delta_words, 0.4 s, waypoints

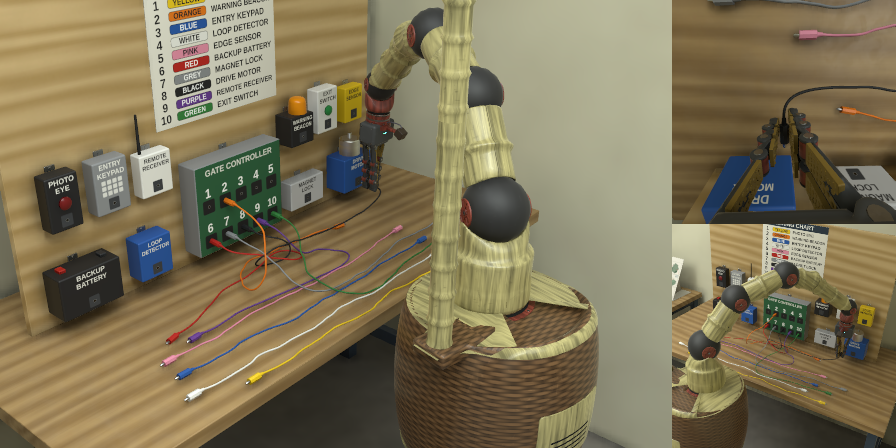R 99 875 2093, -6 100 3, -63 -1 -78, 12. Base. Camera 1733, 0 43 90, 100 0 0

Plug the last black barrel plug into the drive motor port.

R right 1 down 21 away 61 tipaway 1 cw 1 close 12 B500500500
